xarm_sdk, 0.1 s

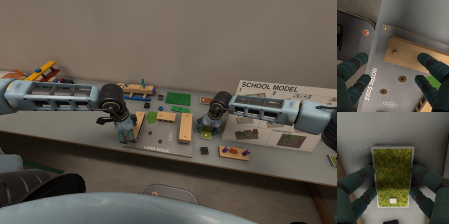R 463 -134 14, 0 0 -100, -7 -100 0, 47, tips 19 -31 131, 19 32 131, -19 32 131, -19 -32 131. L 337 222 102, 0 0 -100, 95 31 0, 69, tips 19 42 131, 19 -43 131, -19 -43 131, -19 43 131. Base. Camera 126 13 588, 58 10 -80, 17 -98 0
right.set_servo_cartesian([462.9, -134.0, 14.5, 179.9, 0.0, -4.1])
right.set_gripper_position(357)
right.move_thumb(18.7, -31.4, 130.7)
right.move_index(18.6, 31.8, 131.0)
right.move_middle(-18.6, 31.6, 131.0)
right.move_ring(-18.6, -31.5, 130.9)
left.set_servo_cartesian([337.5, 222.3, 102.1, 179.9, -0.2, 108.1])
left.set_gripper_position(523)
left.move_thumb(18.9, 42.4, 131.2)
left.move_index(18.6, -42.5, 131.1)
left.move_middle(-18.6, -42.7, 131.1)
left.move_ring(-18.6, 42.7, 130.9)
base.move(0.0, 0.0, 0.0)

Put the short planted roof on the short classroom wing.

right.set_servo_cartesian([462.7, -133.7, 12.9, 179.9, 0.1, -4.1])
right.set_gripper_position(237)
right.move_thumb(18.9, -5.4, 122.1)
right.move_index(18.6, -8.9, 114.1)
right.move_middle(-18.6, -8.5, 114.0)
right.move_ring(-18.6, 8.4, 113.9)
left.set_servo_cartesian([337.4, 222.4, 102.2, 179.9, -0.2, 108.1])
left.set_gripper_position(526)
left.move_thumb(18.9, 42.6, 131.2)
left.move_index(18.6, -42.9, 131.1)
left.move_middle(-18.6, -42.7, 130.7)
left.move_ring(-18.6, 43.3, 130.9)
base.move(0.0, -0.1, 0.0)
